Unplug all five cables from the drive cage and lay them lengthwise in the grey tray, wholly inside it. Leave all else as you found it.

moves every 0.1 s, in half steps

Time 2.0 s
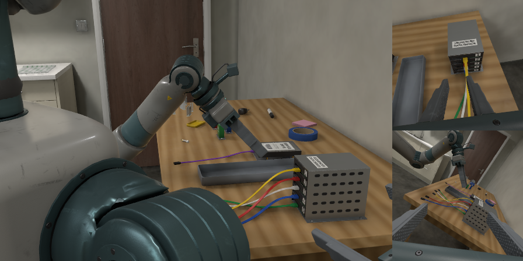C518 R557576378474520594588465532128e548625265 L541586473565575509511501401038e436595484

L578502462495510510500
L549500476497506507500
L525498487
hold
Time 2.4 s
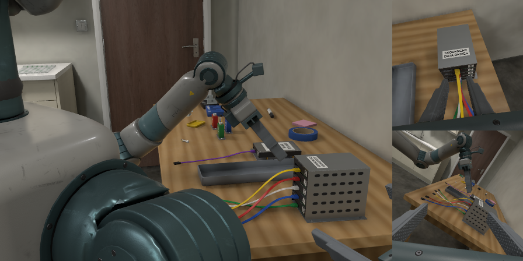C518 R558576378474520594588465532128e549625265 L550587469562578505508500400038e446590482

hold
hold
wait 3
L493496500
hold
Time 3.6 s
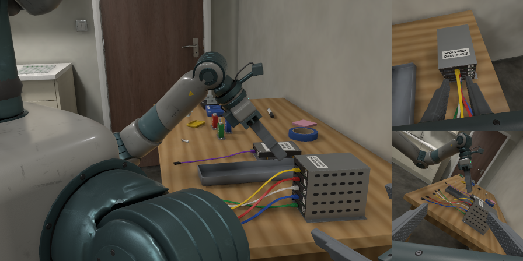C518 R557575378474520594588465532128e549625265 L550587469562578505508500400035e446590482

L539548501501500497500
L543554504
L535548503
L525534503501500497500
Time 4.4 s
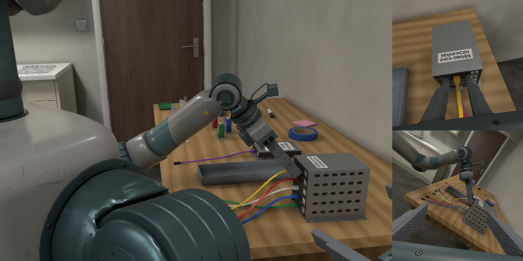C518 R557575378474520594588465532128e549625265 L560599470563577505508500400035e448595478

L497498499500500500465
hold
hold
hold
L496496498
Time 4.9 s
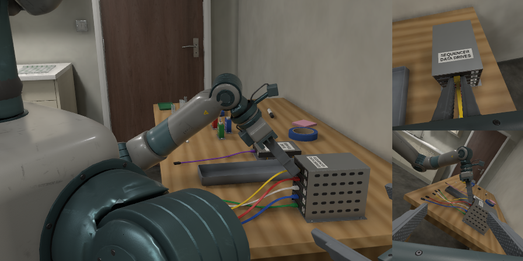C518 R557575378474520594588465532128e549625265 L559599470563577505508500400013e448595478

L489496498
L477494498
L465486497
L452472495
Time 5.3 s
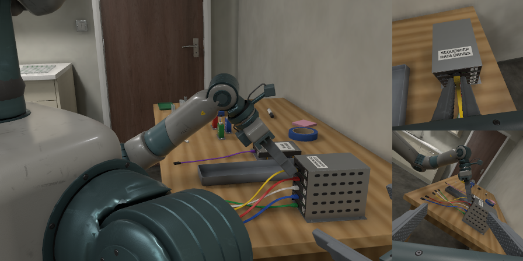C518 R558576378474520594588465532128e549625264 L557598469564577505508500400013e447596479

L450436496e492474517
L451410501499500503500e503454519
L442394502e494426535
L426394500499500506500e470408550
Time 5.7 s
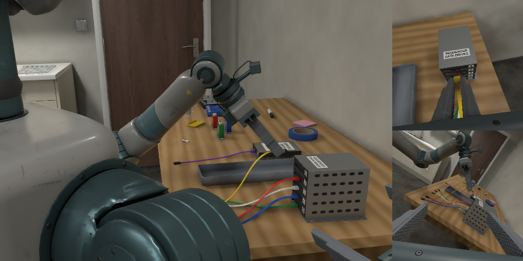C518 R558576378474520594588465532128e548625265 L548583469563578505508500400013e445589483

L407402500499500506500e438396563
L400412500499502506500e422388564
L410432500e430408550
L432452501
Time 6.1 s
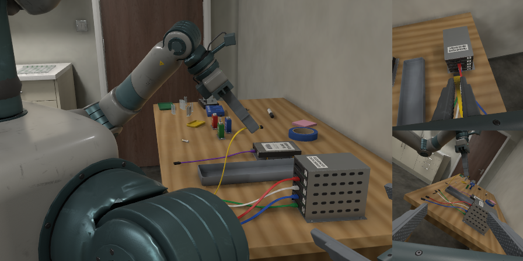C518 R557575378474520594588465532128e548626265 L532569470561579505508501400013e434572493

L460474500
hold
hold
L496498500
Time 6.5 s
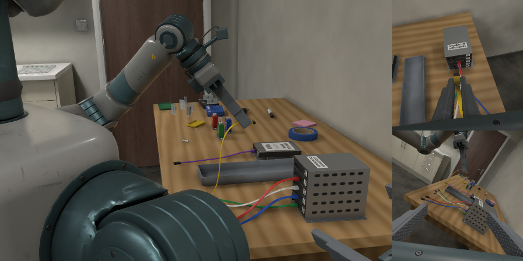C518 R557575378474520594588465532128e549626265 L529567469561579504507500400013e431569495

hold
hold
hold
hold
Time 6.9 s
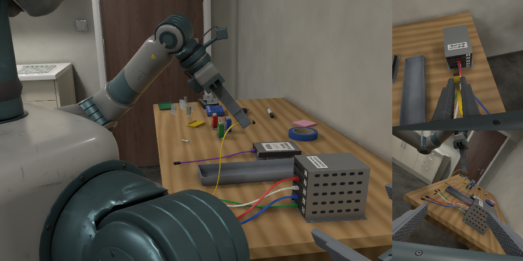C518 R557575378474520594588465532128e549626265 L529567470561579504507500400013e430569495

hold
L497468507e502468503
L499440517500498500500e492434510
L499418532e490420511
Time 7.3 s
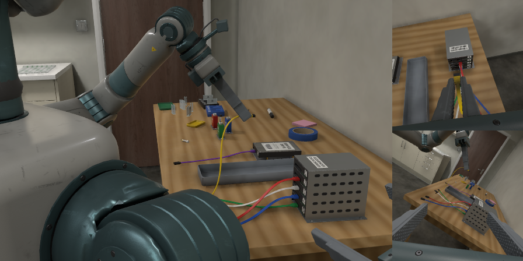C518 R557575378474520594588465532128e549626265 L529561471560580505508500400013e430564496

L498420542
L499438555499498498500
L503458564501498497500
L503476572
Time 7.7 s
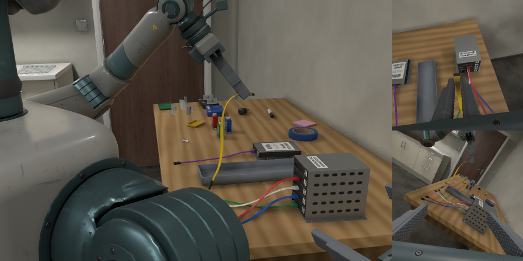C518 R557575378474520594588465532128e548625265 L530552479561579505508500400013e429554497

L502488574502498496500
L502494574501496497500
L502498574501496497500
L502498574501496497500
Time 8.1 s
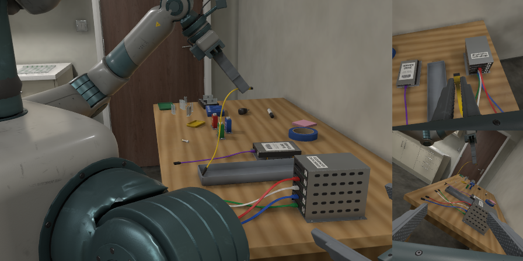C518 R557575378474520594588465532128e548625265 L531551494562579506510500400013e426554497

L502498574
L502498574502498496500
L501498573502498496500
L501498573
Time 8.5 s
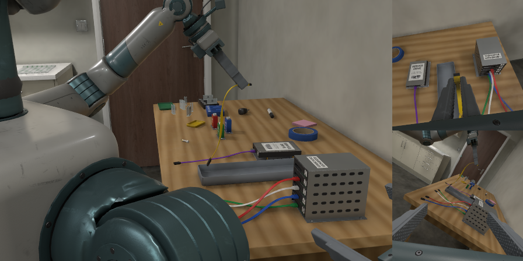C518 R557575378474520594588465532128e548625265 L532551506563578507511500401013e425554498

L501498573501496497500
L501498565
L501500557501496497500
L501512542
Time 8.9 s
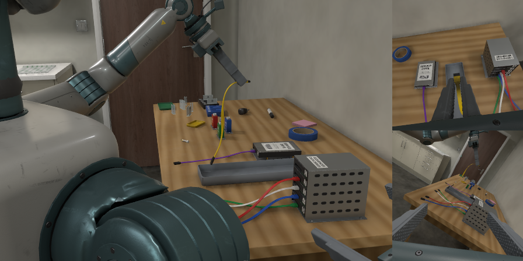C518 R557575378474520594588465532128e548625265 L532551517563577508512500401013e425552498

L502530532
L508560521501500497500
L522580512
L553584509501500497500
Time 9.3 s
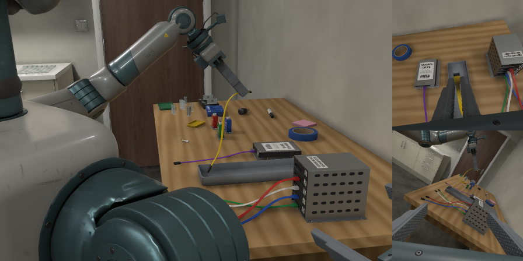C518 R557575378474520594588465532128e548625265 L535561521564576508513500401013e424558498

L585574510502500496500
L608568514502500496500
L616570518501498494500
L609580523501498494500
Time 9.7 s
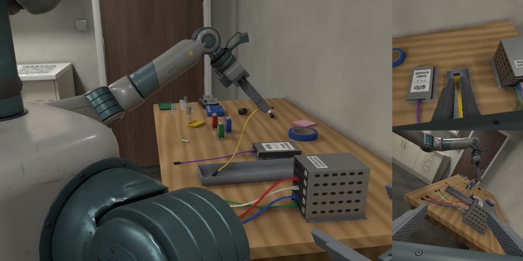C518 R557575378474520594588465532128e548625265 L551572523565575508512500401013e436562494

L599592525501498494500
L581606527
L567616526504498495500
L553626528
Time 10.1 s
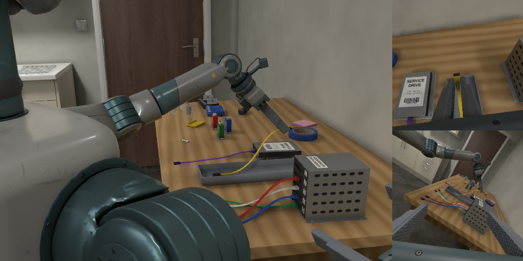C518 R557575378474520594588465532128e548625265 L566590528567574508513499401013e448567488

L544628529502500496500
L531628526
L521622518501498497500
L508598509501498497500
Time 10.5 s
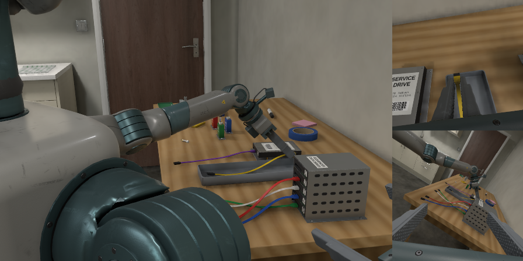C518 R557576378474520594588465532128e548625264 L573615533568573509513500401013e455574482

L502568503
L500534500
hold
L497502499
